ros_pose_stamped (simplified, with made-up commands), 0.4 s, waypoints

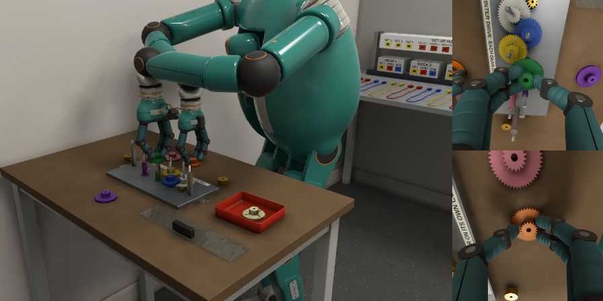R 337 58 25, -1 0 -100, -91 -41 1, 21, tips 0 -20 146, 12 19 147, -12 19 147. L 472 151 92, -1 0 -100, 91 41 -1, 10, tips 0 14 145, 12 -13 147, -12 -13 146. Base. Camera 741 1223 506, -38 -86 -35, -92 40 0
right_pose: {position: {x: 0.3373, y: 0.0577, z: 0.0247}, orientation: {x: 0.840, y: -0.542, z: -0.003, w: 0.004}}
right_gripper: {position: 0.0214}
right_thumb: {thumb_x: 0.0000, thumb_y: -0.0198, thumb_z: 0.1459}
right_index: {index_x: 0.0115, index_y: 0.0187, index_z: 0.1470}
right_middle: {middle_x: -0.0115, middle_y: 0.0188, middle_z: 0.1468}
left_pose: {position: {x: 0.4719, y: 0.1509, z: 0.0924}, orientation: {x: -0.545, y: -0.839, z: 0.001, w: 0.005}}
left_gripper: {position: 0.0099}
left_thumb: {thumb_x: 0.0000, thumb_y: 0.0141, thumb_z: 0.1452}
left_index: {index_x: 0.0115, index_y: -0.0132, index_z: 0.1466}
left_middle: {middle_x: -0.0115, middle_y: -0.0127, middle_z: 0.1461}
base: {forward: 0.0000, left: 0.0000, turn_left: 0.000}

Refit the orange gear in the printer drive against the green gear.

right_pose: {position: {x: 0.3373, y: 0.0576, z: 0.0245}, orientation: {x: 0.840, y: -0.542, z: -0.003, w: 0.004}}
right_gripper: {position: 0.0215}
right_thumb: {thumb_x: 0.0000, thumb_y: -0.0198, thumb_z: 0.1460}
right_index: {index_x: 0.0115, index_y: 0.0188, index_z: 0.1470}
right_middle: {middle_x: -0.0115, middle_y: 0.0189, middle_z: 0.1467}
left_pose: {position: {x: 0.4717, y: 0.1511, z: 0.0608}, orientation: {x: -0.545, y: -0.839, z: 0.001, w: 0.006}}
left_gripper: {position: 0.0000}
left_thumb: {thumb_x: 0.0000, thumb_y: 0.0041, thumb_z: 0.1412}
left_index: {index_x: 0.0115, index_y: -0.0044, index_z: 0.1435}
left_middle: {middle_x: -0.0115, middle_y: -0.0051, middle_z: 0.1434}
base: {forward: 0.0000, left: -0.0001, turn_left: 0.000}
